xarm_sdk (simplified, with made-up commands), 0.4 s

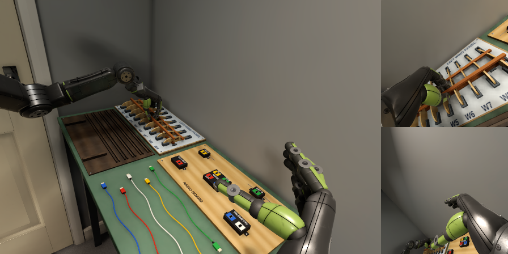R 417 -276 288, 19 98 7, 94 -20 26, 96, tips 15 -12 123, 21 106 124, 4 106 125, -13 107 122, -28 104 102. L 607 352 37, 1 1 -100, -100 4 -1, 4, tips 14 -37 125, 24 -56 126, 6 -57 126, -10 -41 59, -21 -40 55. Base. Camera 174 -407 484, 57 67 -49, 79 -61 9
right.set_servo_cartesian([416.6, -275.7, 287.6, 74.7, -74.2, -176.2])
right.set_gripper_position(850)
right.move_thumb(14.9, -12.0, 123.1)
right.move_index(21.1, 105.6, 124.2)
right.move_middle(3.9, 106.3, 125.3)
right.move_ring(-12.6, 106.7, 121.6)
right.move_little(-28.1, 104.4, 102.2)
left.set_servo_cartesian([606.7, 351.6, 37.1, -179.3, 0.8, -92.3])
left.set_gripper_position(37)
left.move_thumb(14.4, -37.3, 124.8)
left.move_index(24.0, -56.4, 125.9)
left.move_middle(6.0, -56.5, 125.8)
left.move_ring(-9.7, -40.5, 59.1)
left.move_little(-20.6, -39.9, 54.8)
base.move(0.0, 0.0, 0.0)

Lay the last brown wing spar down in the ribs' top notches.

right.set_servo_cartesian([416.7, -275.7, 287.6, 74.7, -74.2, -176.2])
left.set_servo_cartesian([607.2, 351.5, 31.6, -179.3, 0.8, -92.2])
left.set_gripper_position(0)
left.move_thumb(15.5, -45.2, 122.6)
left.move_index(23.1, -51.5, 124.0)
left.move_middle(5.8, -53.1, 124.4)
left.move_ring(-9.8, -40.6, 58.5)
left.move_little(-19.9, -39.9, 55.4)
base.move(-0.1, 0.1, 0.0)
